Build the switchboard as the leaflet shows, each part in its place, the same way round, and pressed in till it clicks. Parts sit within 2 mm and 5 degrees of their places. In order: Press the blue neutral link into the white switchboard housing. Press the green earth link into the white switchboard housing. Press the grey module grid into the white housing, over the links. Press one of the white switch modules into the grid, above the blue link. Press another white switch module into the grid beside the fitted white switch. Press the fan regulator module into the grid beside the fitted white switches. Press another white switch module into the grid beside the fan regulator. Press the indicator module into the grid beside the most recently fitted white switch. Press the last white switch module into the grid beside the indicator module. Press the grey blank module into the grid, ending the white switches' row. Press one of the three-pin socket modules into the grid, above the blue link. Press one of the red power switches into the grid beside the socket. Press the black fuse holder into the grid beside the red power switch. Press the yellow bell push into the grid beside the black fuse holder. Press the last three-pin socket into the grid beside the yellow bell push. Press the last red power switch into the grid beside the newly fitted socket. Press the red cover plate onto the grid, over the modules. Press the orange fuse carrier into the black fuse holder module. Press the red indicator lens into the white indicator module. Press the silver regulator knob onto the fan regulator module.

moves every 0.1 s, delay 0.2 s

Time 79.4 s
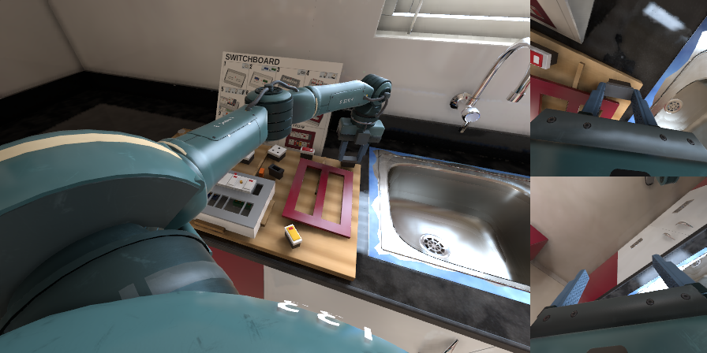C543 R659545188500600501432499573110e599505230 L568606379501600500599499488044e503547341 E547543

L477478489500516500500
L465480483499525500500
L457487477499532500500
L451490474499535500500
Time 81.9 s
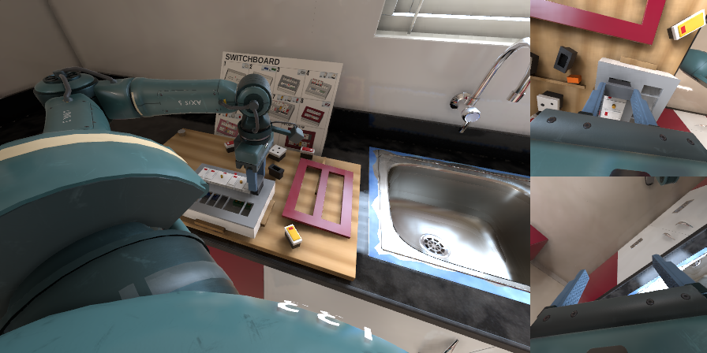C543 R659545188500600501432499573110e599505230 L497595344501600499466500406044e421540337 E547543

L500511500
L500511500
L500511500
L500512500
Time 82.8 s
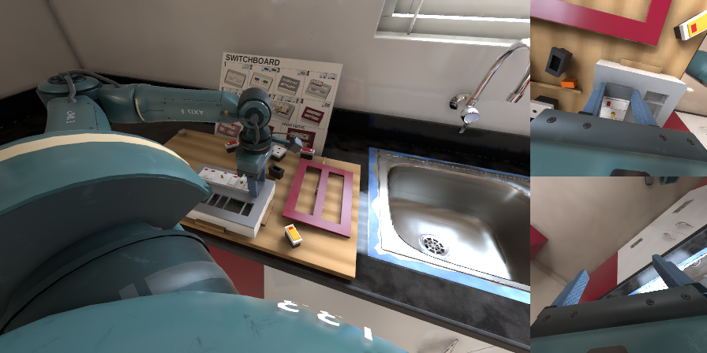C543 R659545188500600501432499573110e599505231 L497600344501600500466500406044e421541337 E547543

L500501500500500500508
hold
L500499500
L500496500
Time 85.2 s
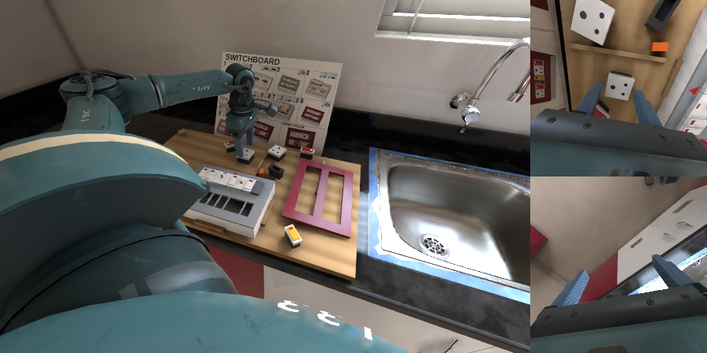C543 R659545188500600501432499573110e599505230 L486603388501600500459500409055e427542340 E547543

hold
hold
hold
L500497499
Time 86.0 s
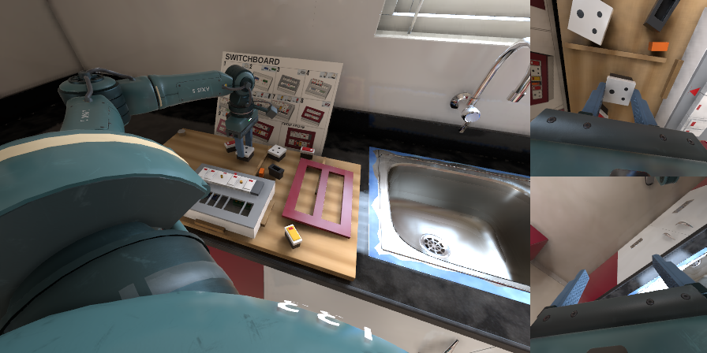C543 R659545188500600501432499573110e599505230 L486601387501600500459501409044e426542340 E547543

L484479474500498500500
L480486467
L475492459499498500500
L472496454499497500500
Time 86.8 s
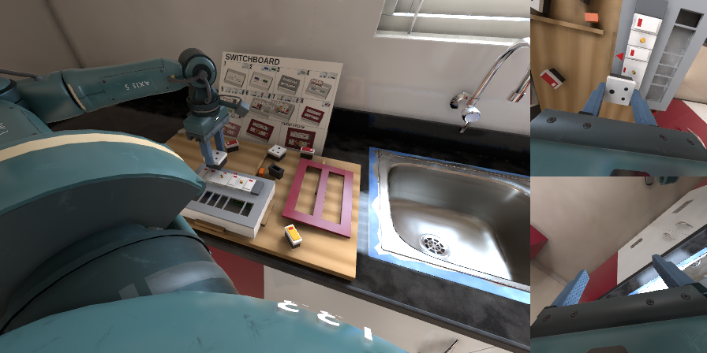C543 R659545188500600501432499573110e599505230 L468588358502600501463501407044e404536320 E547543

L481509468499499501500
L489514480499499500500
L495510491
hold
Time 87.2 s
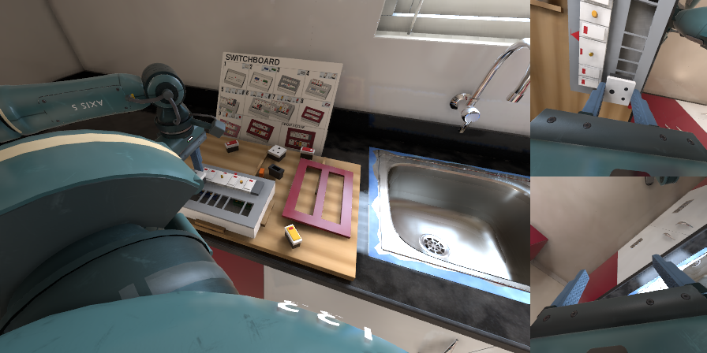C543 R659545188500600501432499573110e599505230 L458590341501600500466501406044e394535302 E547543

hold
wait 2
L499505500
L499511500
L500513500
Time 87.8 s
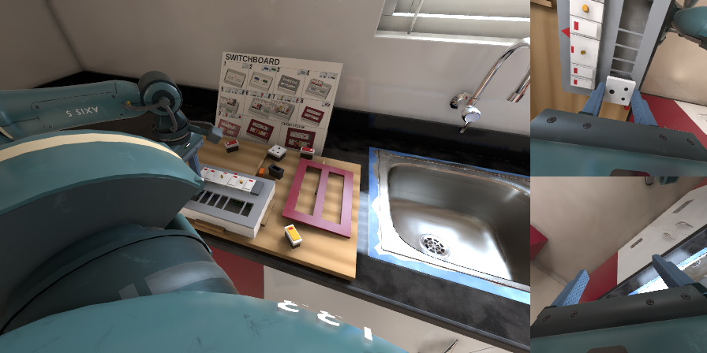C543 R659545188500600501432499573110e599505230 L457592340502600500466500406044e393534299 E547543

L501512500
L500512500
L500512500e501503502
L500512500
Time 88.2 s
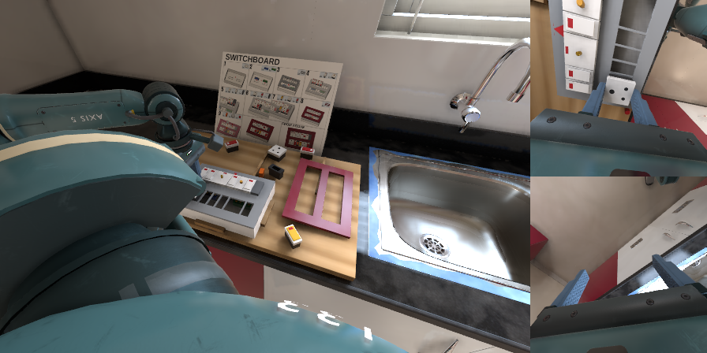C543 R659545188500600501432499573110e599505230 L457597340501600500466500406044e393534300 E547543

L500511500
L500511500
hold
hold
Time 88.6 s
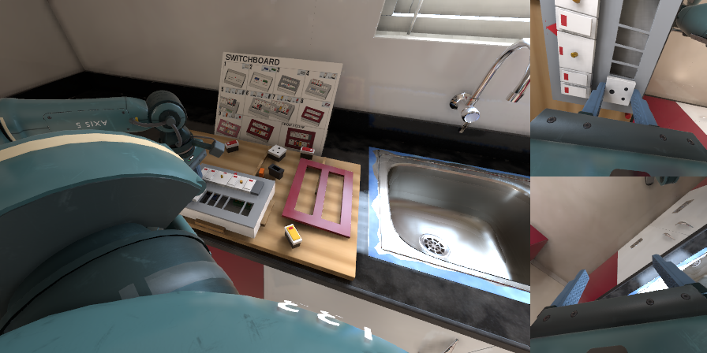C543 R659545188500600501432499573110e599505231 L457600341501600500466501406044e393534301 E547543

hold
L500506500
L500501500500500500510
L500501500500500500508
L500500500
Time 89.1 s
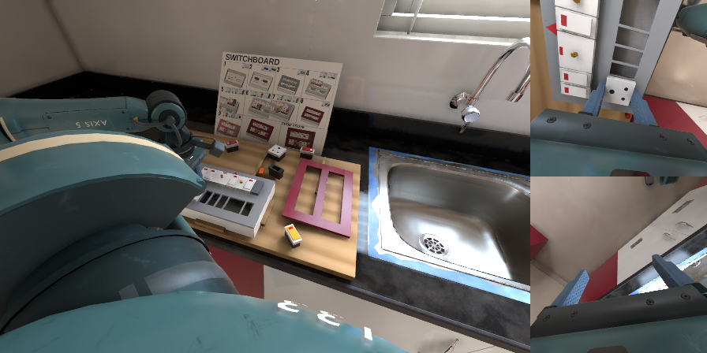C543 R659545188500600501432499573110e599505230 L457600340501600500466501406044e393534300 E547543

hold
L500497500
L501484501500501500500
L504470503500502500500
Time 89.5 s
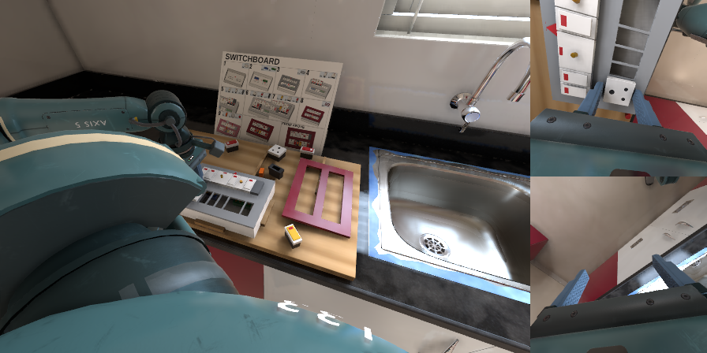C543 R659544188500600501432499573110e599505230 L457600340501600500466501406052e393534300 E547543

L510469506500506500500e504506512
L517476511500510500503
L525485517500514500500
L533493521500518500500
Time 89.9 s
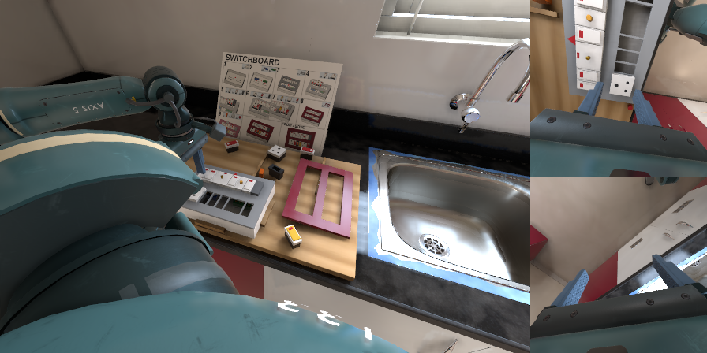C543 R659545188500600501432499574110e599505230 L460589342502600500460501408052e394536302 E547543

L539500525500522500500
L544506528500524500500
L547508530500525500500
L547508530500526500500
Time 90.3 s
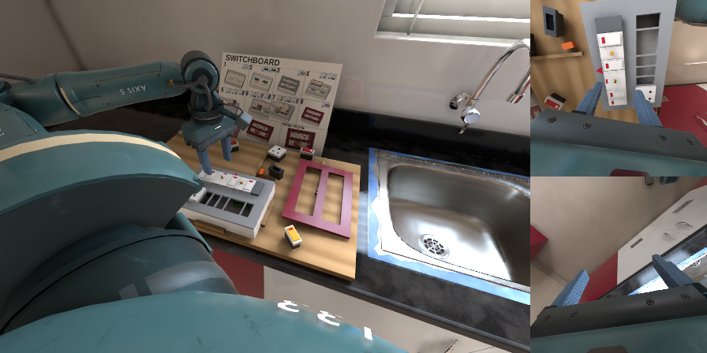C543 R659545188500600501432499573110e599505230 L475587352501600500435501424055e403537319 E547543

L547508530501527500500
L547509530501527500500
L547509531501526500500
L547508531500526499500
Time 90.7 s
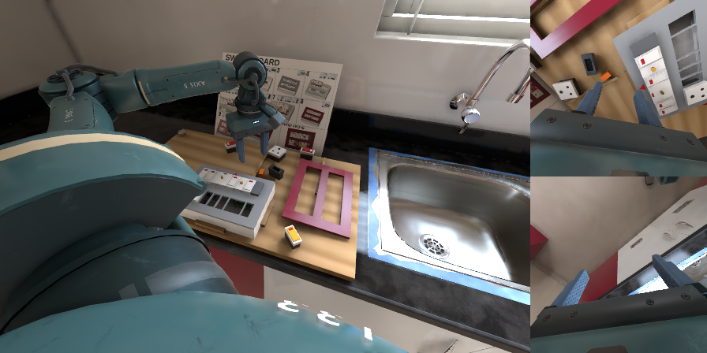C543 R659545188500600501432500573110e599505230 L496591365501600499410500456055e422540338 E547543

L546508531500526499500
L546508531501526500500e551502514
L547508531501527500500
L545508530501526499500
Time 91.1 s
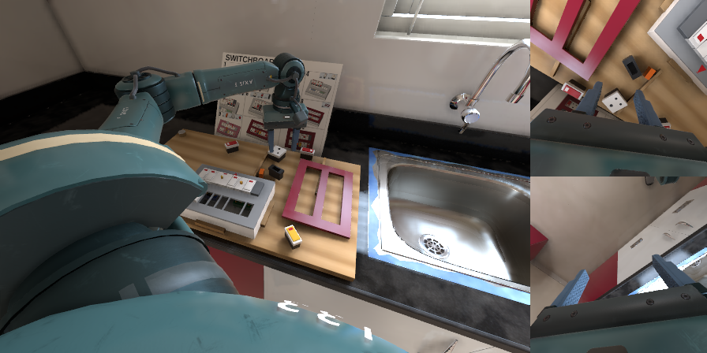C543 R659545188500600501432500573110e599505230 L517594378501600498400501495055e445544348 E547543

L536512524501520499500
L524514517502514500500
L511510510502507500500
L503504504501502499500
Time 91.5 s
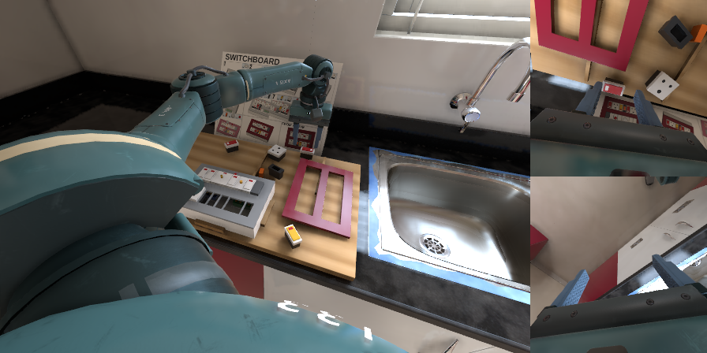C543 R659545188500600501432500573110e599505230 L535598389501600499404501529055e468544351 E547543

hold
hold
L500510501
L500518501
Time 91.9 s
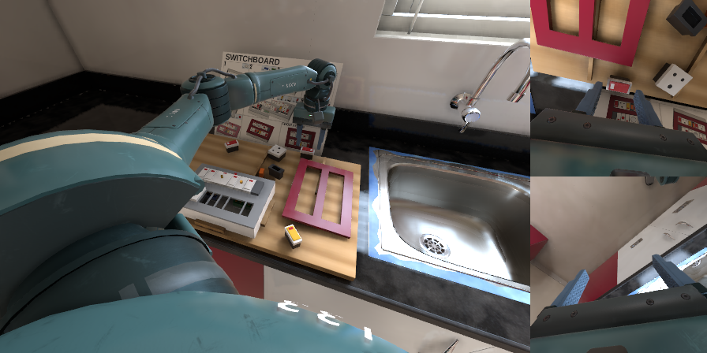C543 R659545188500600501432500573110e599505230 L537600391501600500406501533055e473545350 E547543

L500514500
L499505500500500500478
hold
L500501500
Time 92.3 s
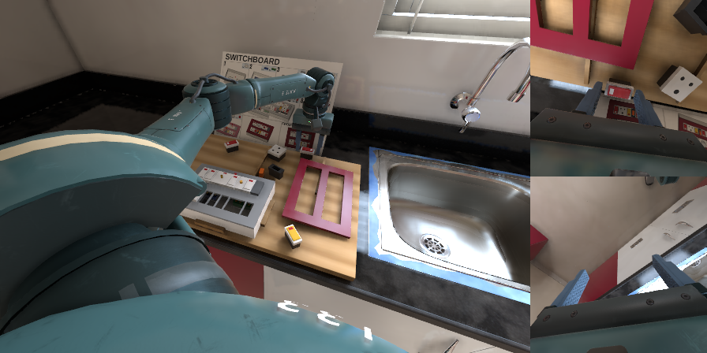C543 R659545188500600501432499573110e599505230 L537605391501600500406501533055e473547350 E547543

hold
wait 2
L500498500
L497485498500498500500
L493470495500495500500
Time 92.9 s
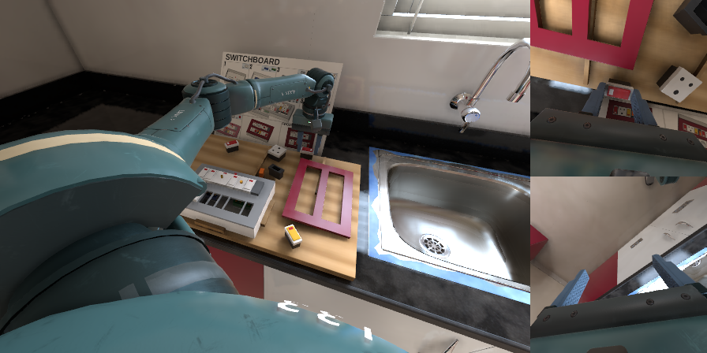C543 R659545188500600501432499573110e599505230 L537606391501600500406501533044e473547350 E547543

L486468490500491500500
L479474484500487500500
L471482478499482500500
L464489473499478500500
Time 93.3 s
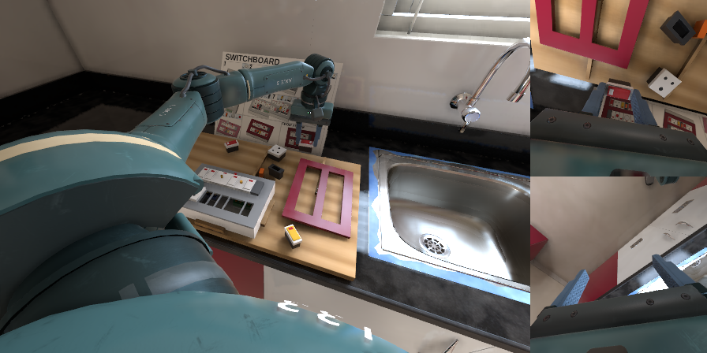C543 R659545188500600501432499573110e599505230 L534596388501600500403501526044e467544351 E547543

L458494469499475501500
L455497466499472501500
L453499464499470500500
L452499464499470500500
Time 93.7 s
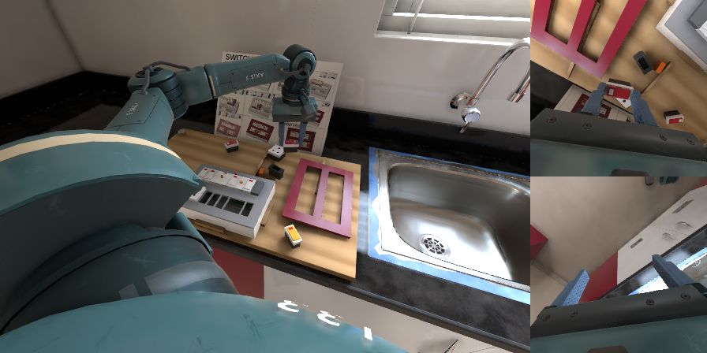C543 R659545188500600501432499573110e599505230 L518590377501600500400501494044e448542349 E547543

L453499464499471500500
L454499465499471500500
L453499465499470500500
L452498465499470500500
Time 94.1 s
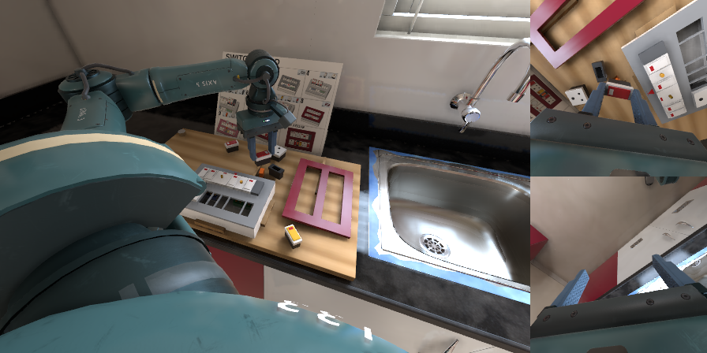C543 R659545188500600501432499573110e599505230 L498589362501600500413501451044e425540339 E547543

L453498464499471500500e458494454
L455499465499472501500e461498450
L464505472499477500500
L474510481499484500500
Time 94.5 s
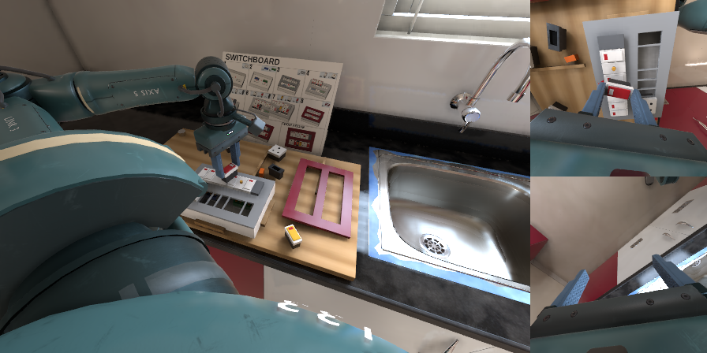C543 R659545188500600501432499573110e599505230 L477588346501600500443501418044e405536321 E547543

L486508490499491501500
hold
L500500500500500500500
hold
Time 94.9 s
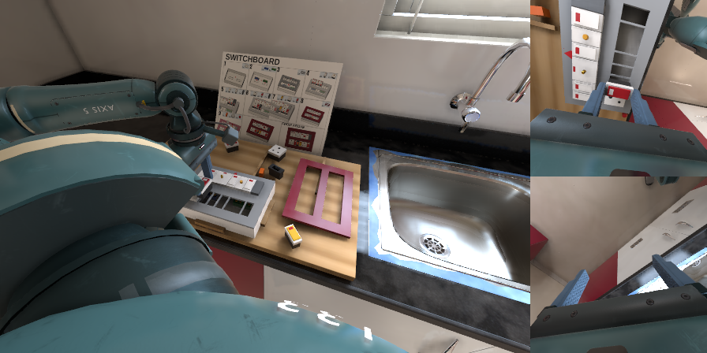C543 R659545188500600501432499573110e599505230 L465591337501600500466500406044e396535306 E547543

hold
L500506500
L499512501
L499513500
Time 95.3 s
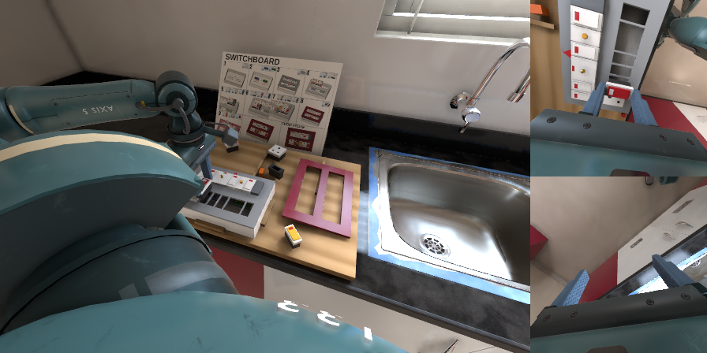C543 R659545188500600501432499573110e599505230 L465591337501600500466500406044e395535306 E547543

L500513500
L500514500
L500513500
L500512500
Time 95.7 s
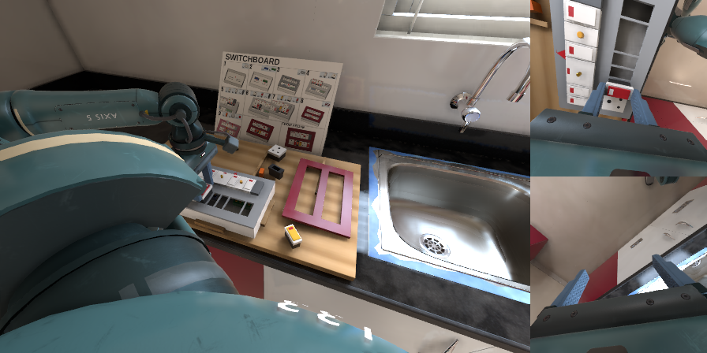C543 R659545188500600501432499573110e599505230 L465597337501600500466500406044e396534306 E547543

L500512500
L500512500
hold
hold
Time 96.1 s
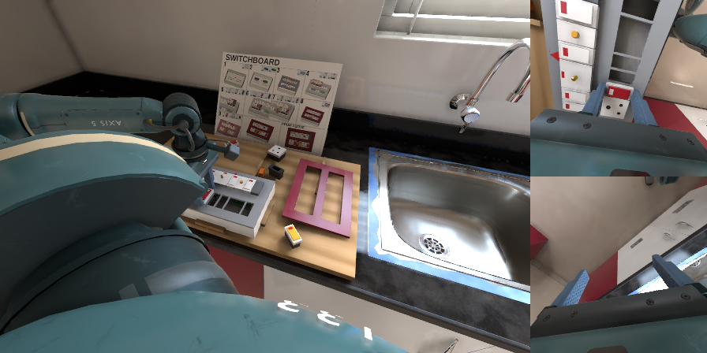C543 R659545188500600501432499573110e599505231 L465600338501600500466501406044e396534308 E547543

hold
L500506500500500500500
L500502500500500500510
L500501500500500500508
L500500500
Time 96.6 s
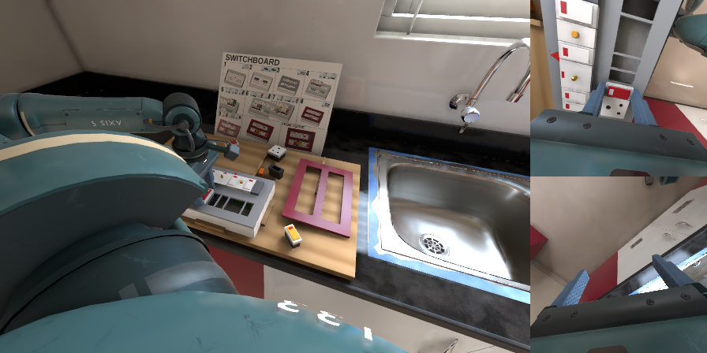C543 R659545188500600501432499573110e599505231 L464600338501600500466501406044e396533307 E547543

hold
L500496500
L501483501500499500500e498504498
L504470503500497500500e502506503
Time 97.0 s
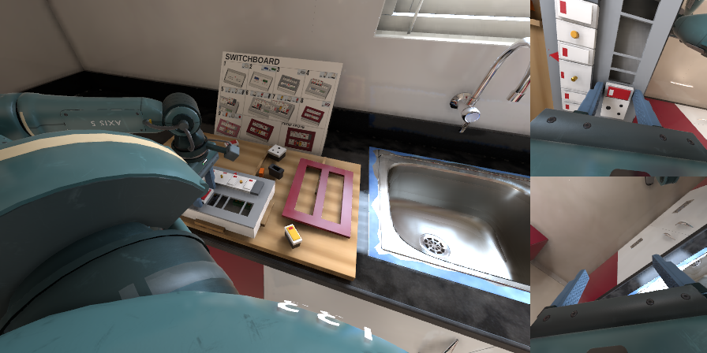C543 R659545188500600501432499573110e599505230 L465600337501600500466501406052e396533307 E547543

L510470507500492500500
L517477512500487500503
L525487517500481500500
L532495522500476500500
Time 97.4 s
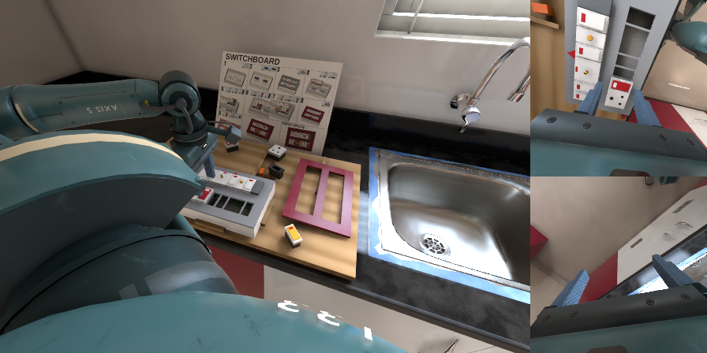C543 R659544188500600501432499573110e599505230 L467590339501600500472501404052e397535309 E547543

L539503527500471500500
L544509530500467500500
L545511531500465500500
L545511531500464500500
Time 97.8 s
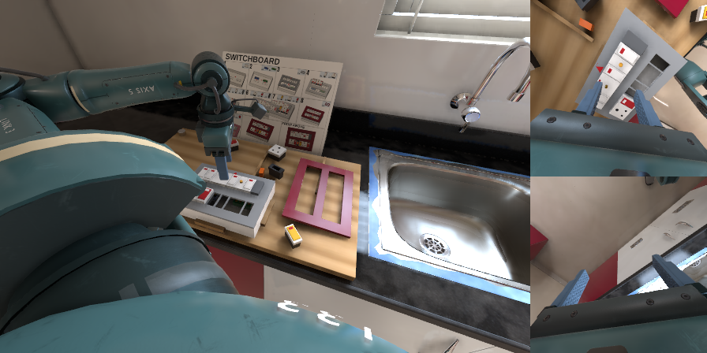C543 R659544188500600501432500573110e599505230 L481587348501600500507500400055e408537325 E547543

L544513530501465500500e542508529
L541515529501468499500e541505523
L531519522501477499500
L519523513501485500500
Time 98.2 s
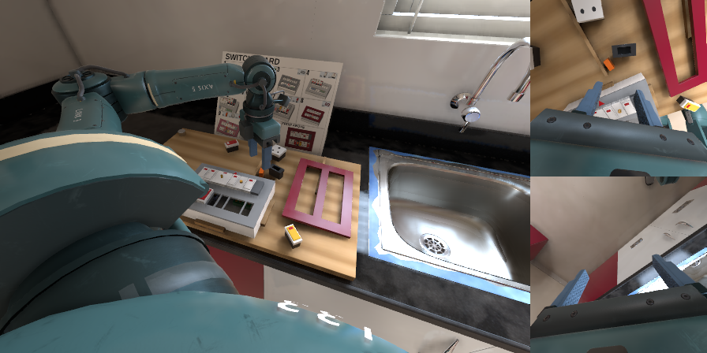C543 R659545188500600501432500573110e599505230 L501592361500600499558499418055e428541341 E547543

L508516506501492500500
L502506503
L500501500
hold
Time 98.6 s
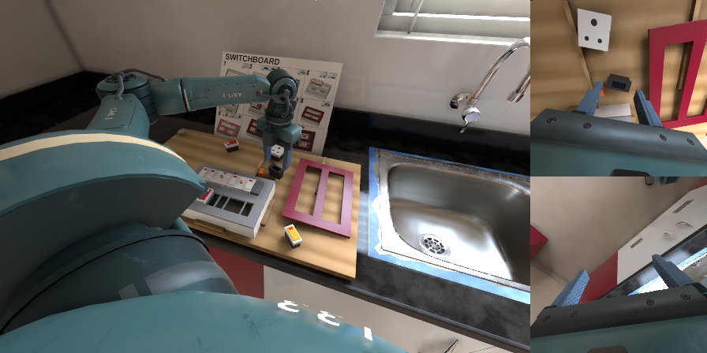C543 R659545188500600501432500573110e599505230 L510600368500600499577499436055e438544346 E547543

L500501500
L500510500
L500518500
L499514500
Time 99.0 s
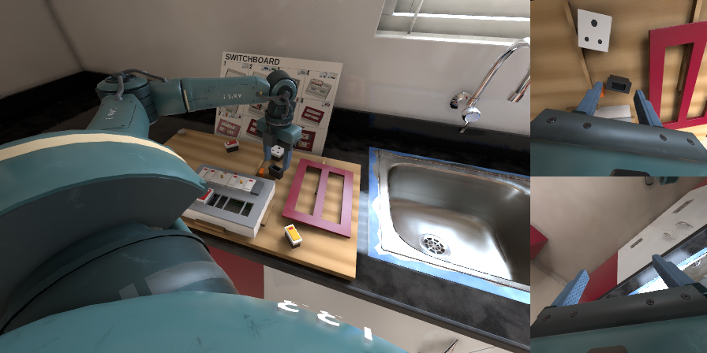C543 R659545188500600501432499573110e599505230 L510600368501600500577499436055e438544346 E547543

L500506500500500500478
L500501500
hold
hold
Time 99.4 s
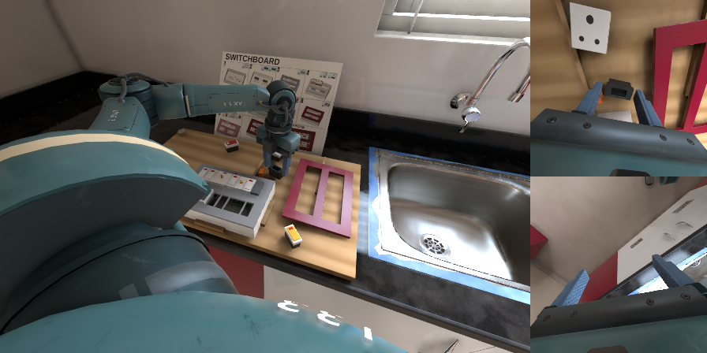C543 R659545188500600501432499573110e599505230 L510606368501600500577499436051e438545346 E547543

L499497500
L497484497500503500500
L493470494500507500500
L487468489500512500500
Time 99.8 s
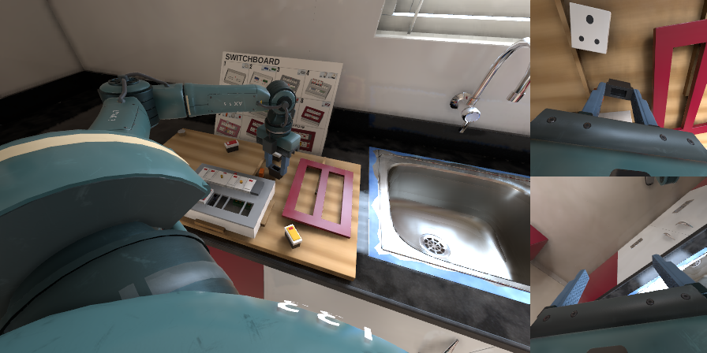C543 R659545188500600501432499573110e599505230 L510605368501600500577499436044e438545345 E547543

L479474483499518500500
L471481477499525500500
L465487471500530500500
L459492466500535500500
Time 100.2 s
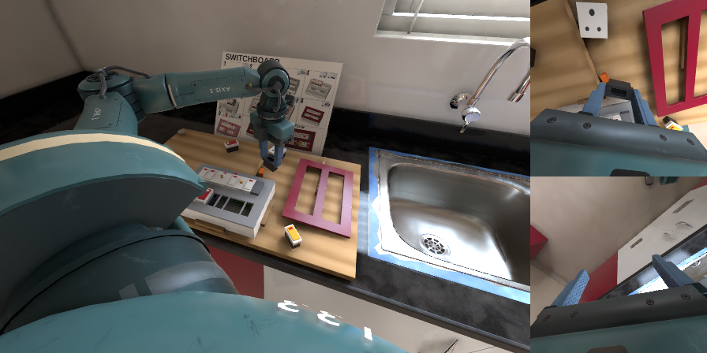C543 R659545188500600501432499573110e599505230 L504593363501600500564499423044e431542343 E547543

L455495463499539501500
L455496463499540501500
L457498464499538500500e460493454
L464503470499531500500e468495457
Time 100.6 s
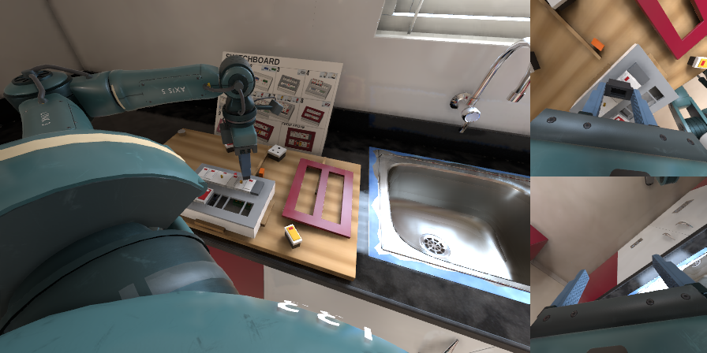C543 R659545188500600501432499573110e599505230 L487589349501600500516500401044e413538330 E547543

L475508478499522500500e480498468
L487507489499512501500e489497483
Le497500496
L500500500500500500500
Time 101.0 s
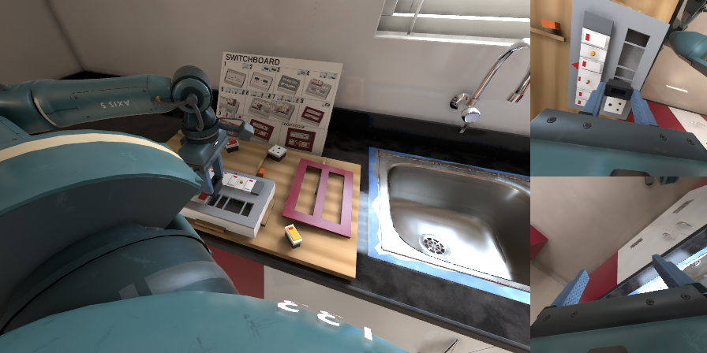C543 R659545188500600501432499573110e599505230 L471590336502600500469500405044e399535312 E547543

hold
hold
L500505501
L499510501
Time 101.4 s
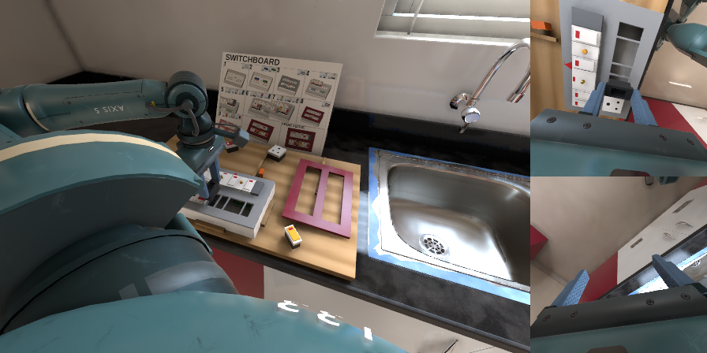C543 R659545188500600501432499573110e599505230 L470591335501600500466500406044e398536311 E547543

L499512500
L500511499
L501511500
L500511500
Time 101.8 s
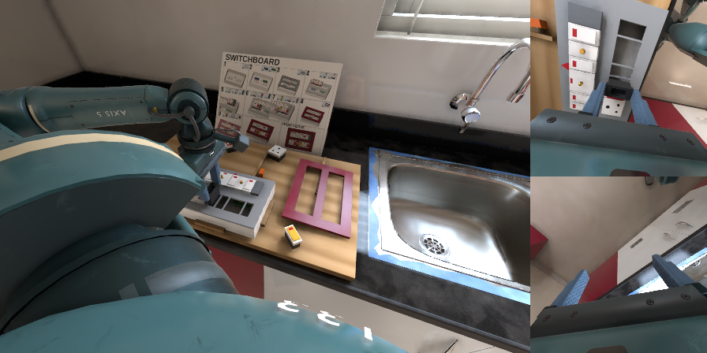C543 R659545188500600501432499573110e599505230 L470594335501600499466500406044e398535311 E547543

L500511500
L500511500
L500511500
L500511500
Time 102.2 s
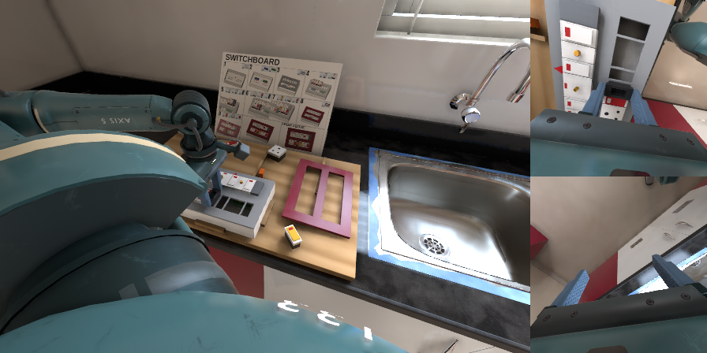C543 R659545188500600501432499573110e599505230 L470599335501600500466500406044e398535311 E547543

L499511500
hold
hold
hold
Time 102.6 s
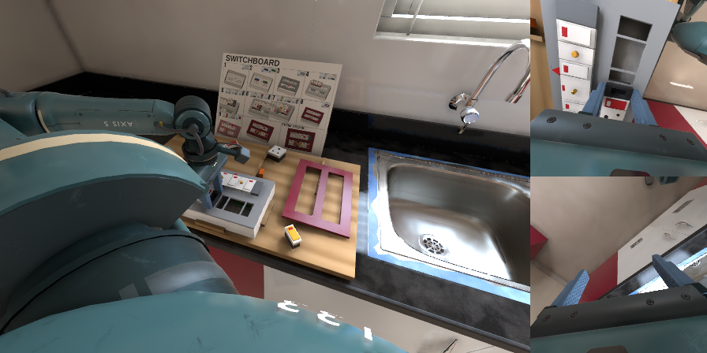C543 R659545188500600501432499574110e599505231 L470601336501600500466501406044e398534312 E547543

L500506500500500500500
L500502500500500500510
L500501500500500500508
hold
hold
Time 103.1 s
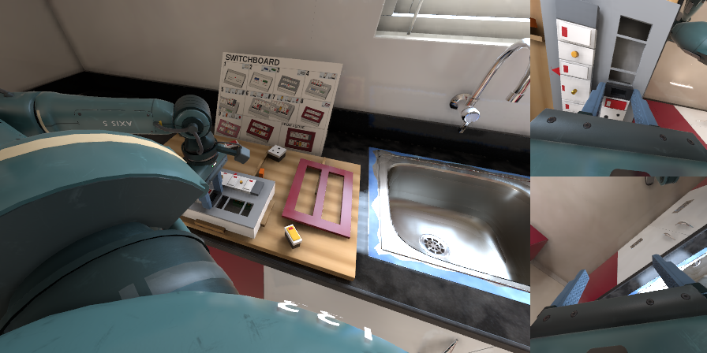C543 R659545188500600501432499573110e599505230 L470601335501600500466500406049e398534312 E547543

L500497500
L505487498500498500500
L512478495500495500500
L522482490500490500500
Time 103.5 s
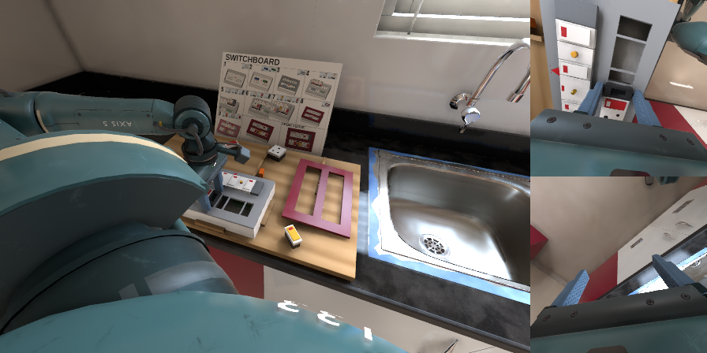C543 R659545188500600501432500573110e599505230 L470600335501600500466500406052e398534312 E547543

L532491485500486500503
L541499481500482500500
L546505479500479500500
L548507478500478500500
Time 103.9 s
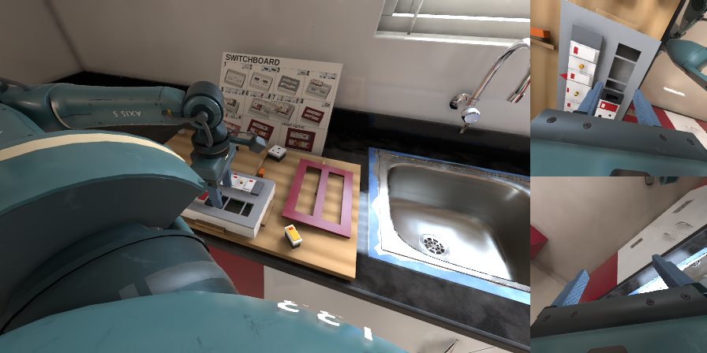C543 R659545188500600501432500573110e599505230 L479593331501600500480500402055e404536320 E547543

L548506477499478500500
L548506478499478499500e564512534
L546507479500479499500e564510526
L537510483500483499500e549510517
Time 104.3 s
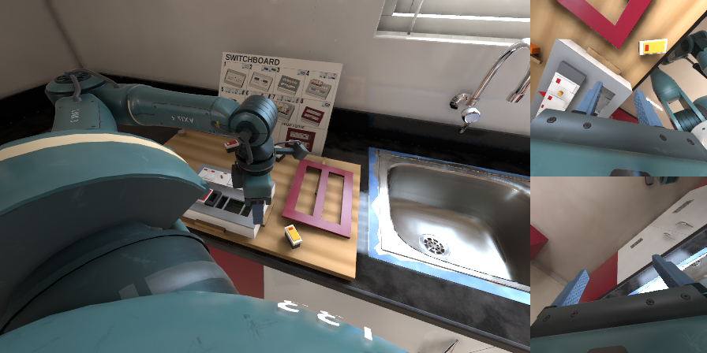C543 R659545188500600501432500573110e599505230 L500595321500600500512500401055e427542341 E547543

L525514488500489500500e535511509
L512509494500494500500e516507504
Le503501501
L500500500500500499500
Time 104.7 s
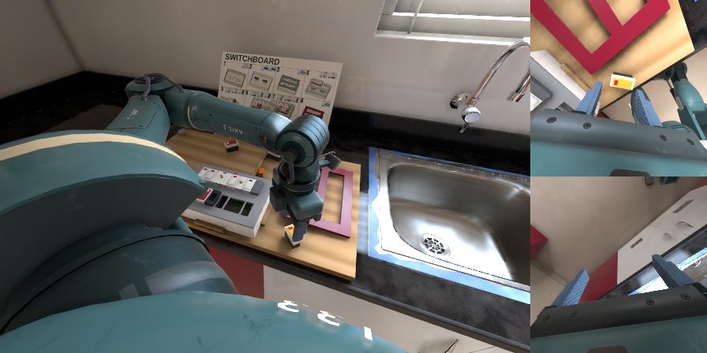C543 R659545188500600501432499573110e599505230 L516600313500600500536500407055e450546349 E547543

hold
L500502500
L500510500
L500518500
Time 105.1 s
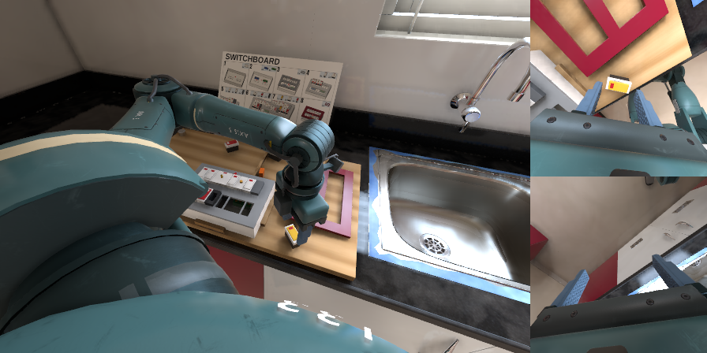C543 R659544188500600501432500573110e599505230 L517600313500600500538500408055e451546349 E547543

L500514500
L500506500500500500478
hold
hold
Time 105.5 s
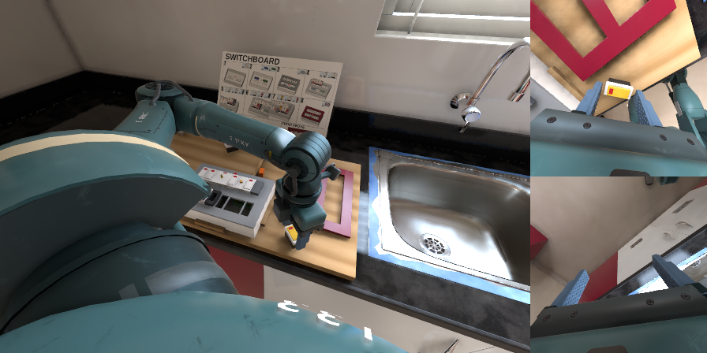C543 R659544188500600501432499573110e599505230 L517605313500600500538500408055e451548349 E547543

hold
hold
hold
L499498501500501500500
